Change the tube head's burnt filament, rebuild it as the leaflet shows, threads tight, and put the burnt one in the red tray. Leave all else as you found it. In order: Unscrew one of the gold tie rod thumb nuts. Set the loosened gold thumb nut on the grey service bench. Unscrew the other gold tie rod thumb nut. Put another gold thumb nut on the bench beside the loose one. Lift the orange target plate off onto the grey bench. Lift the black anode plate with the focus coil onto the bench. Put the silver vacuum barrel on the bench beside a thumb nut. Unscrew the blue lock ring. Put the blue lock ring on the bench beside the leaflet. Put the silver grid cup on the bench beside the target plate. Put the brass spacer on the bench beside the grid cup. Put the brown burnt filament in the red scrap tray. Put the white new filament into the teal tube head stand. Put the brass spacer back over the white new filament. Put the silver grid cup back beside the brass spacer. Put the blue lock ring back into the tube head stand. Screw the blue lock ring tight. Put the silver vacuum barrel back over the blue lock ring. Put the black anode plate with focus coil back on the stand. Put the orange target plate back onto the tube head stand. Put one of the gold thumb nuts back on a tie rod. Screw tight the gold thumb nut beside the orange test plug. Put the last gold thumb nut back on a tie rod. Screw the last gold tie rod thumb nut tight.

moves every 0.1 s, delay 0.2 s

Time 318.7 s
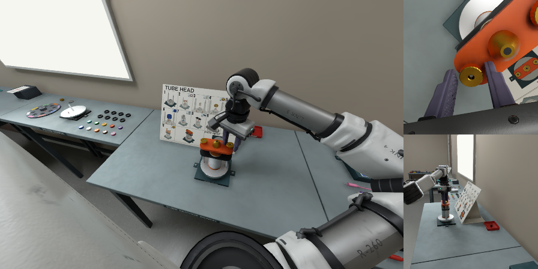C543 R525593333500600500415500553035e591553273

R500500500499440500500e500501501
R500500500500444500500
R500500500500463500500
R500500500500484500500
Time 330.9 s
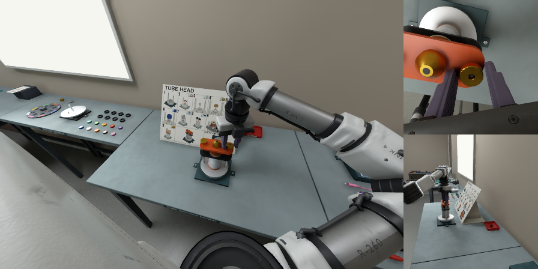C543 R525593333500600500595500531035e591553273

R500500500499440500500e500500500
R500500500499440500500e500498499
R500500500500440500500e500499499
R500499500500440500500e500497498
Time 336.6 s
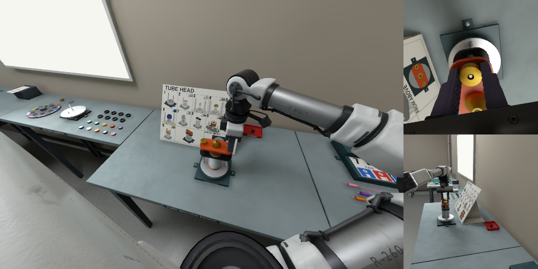C543 R525593333500600500486500401028e589545269

R500500500500440500500e503518509
R499500500500440500500e501510506
R500500500500440500500e500502501
R500500500500440500500e500503502
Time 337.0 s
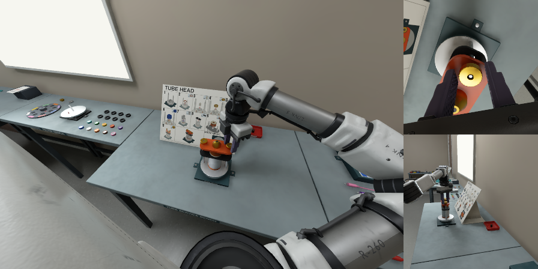C543 R525594333500600500560500420036e591553273

R500500500500440500500e499497499
R500500500500440500500e500499499
R500500500500440500500e499497499
R500500500500440500500e500502501
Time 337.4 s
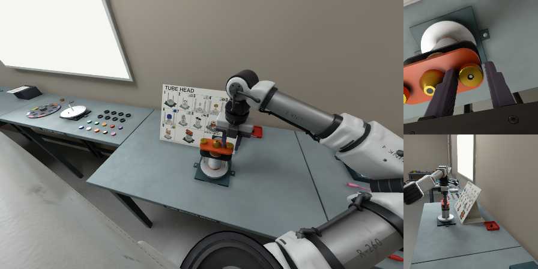C543 R525594333500600500599500490036e591553273

R500500500500440500500e500500500
R500500500500440500500e500499499
R500500500499441500500e500500500
R500500500499441500500e500501501
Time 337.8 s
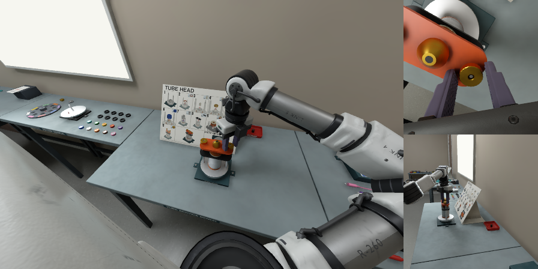C543 R525594333500600500582500558036e591553273

R500500500500440500500e501504501
R500500500500440500500e500497498
R500500500500440500500e500499499
R500500500499440500500e499496499
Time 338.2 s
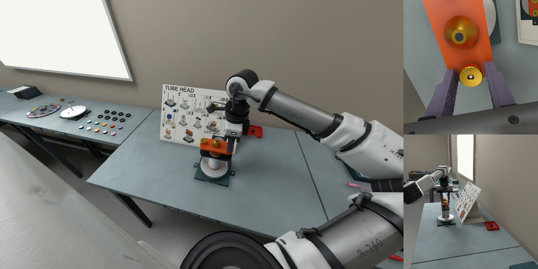C543 R525594333500600500503500600036e591554273

R500500500499440500500e501503501
R500500500500440500500e500502501
R500500500500440500500e500499499
R500500500500440500500e500500500
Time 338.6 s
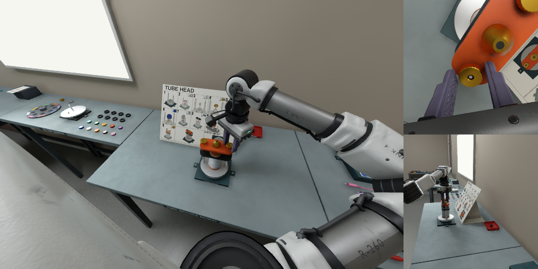C543 R525593333500600500429500570036e591554273

R500500500499444500500e500502502
R500500500500463500500
R500500500500484500500
hold
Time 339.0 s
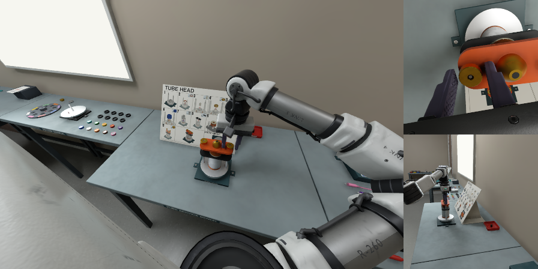C543 R525594333500600500400500507036e591554273

hold
hold
R500500500500501500464
R500500500500502500500
R500500500500505500500
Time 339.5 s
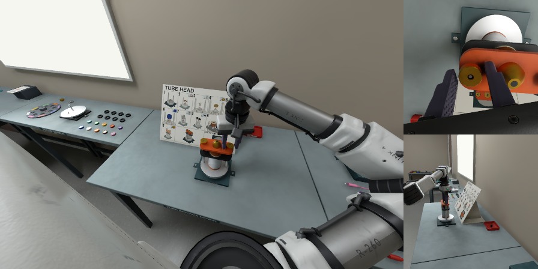C543 R525594333500600500400500493036e591555274

R500500500500510500500
R500500500500526500500e497484493
R500500500500542500500
R501500500500552500500
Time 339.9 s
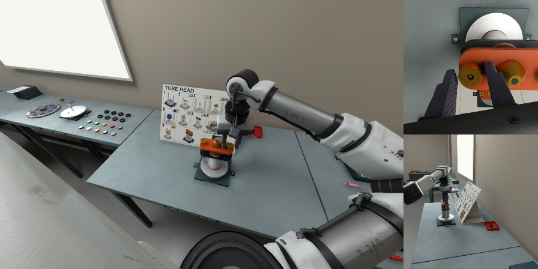C543 R525593333500600500400500503036e591554273

R500500500500554500500e496484493
R500500500501555500500e498491495
R500500500501555500500e501502500
R500500500500555500500e499498499
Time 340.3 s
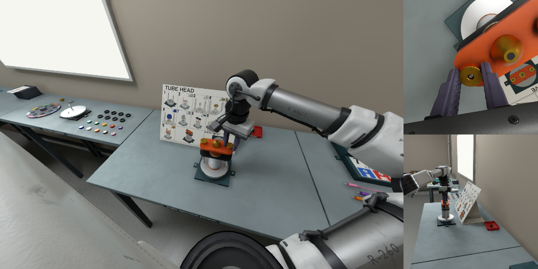C543 R525594333500600500432500574027e589545269

R500500500500555500500e500500500
R500500500501555500500e500499499
R500500500501555500500e501503501
R500500500501555500500e499498499
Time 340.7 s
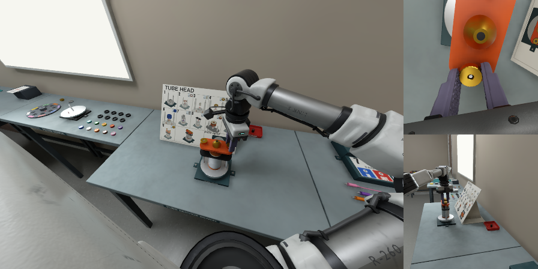C543 R525594333500600500492500600027e589544269

R500500500501555500500e500500499
R500500500501555499500e501502501
R500500500501555499500e500500500
R500500500501555499500e499499500
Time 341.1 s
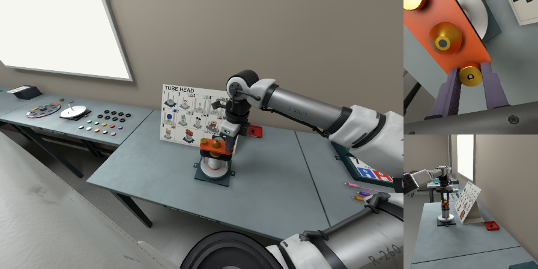C543 R525594333500600500570500572027e589545269

R500500500501555499500e499496498
R500500500501555499500e501502501
R500500500500553499500e499496499
R500500500500543500500e499497499
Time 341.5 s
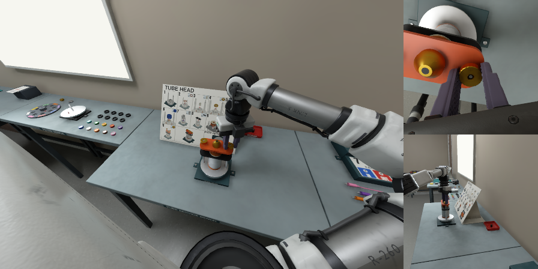C543 R525594333500600500600500504027e589545269

R500500500500531500500e501504502
R500500500500523499500
R500500500500522500500
R500500500500522500500e497491497
